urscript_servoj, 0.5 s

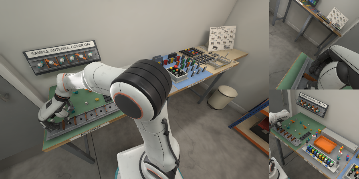R joints -39 12 106 30 57 -102, 407 451 55, 1 4 -100, -14 99 4, 25, tips 21 44 176, 34 90 178, 9 91 178, -14 57 87, -31 56 79. Torso joints 394. Base. Camera 18 132 611, 67 -23 -71, -32 -95 0
servoj([-0.6785, 0.2140, 1.8463, 0.5300, 0.9970, -1.7778])
rq_move(208)
set_thumb([0.021, 0.044, 0.176])
set_index([0.034, 0.090, 0.178])
set_middle([0.009, 0.091, 0.178])
set_ring([-0.014, 0.057, 0.087])
set_little([-0.031, 0.056, 0.079])
set_torso([0.394])
set_base([0.000, 0.000, 0.0000])

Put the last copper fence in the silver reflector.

servoj([-0.6782, 0.1932, 1.8207, 0.4915, 1.0243, -1.7281])
rq_move(201)
set_thumb([0.021, 0.041, 0.177])
set_index([0.034, 0.091, 0.178])
set_middle([0.009, 0.091, 0.177])
set_ring([-0.014, 0.057, 0.093])
set_little([-0.031, 0.056, 0.083])
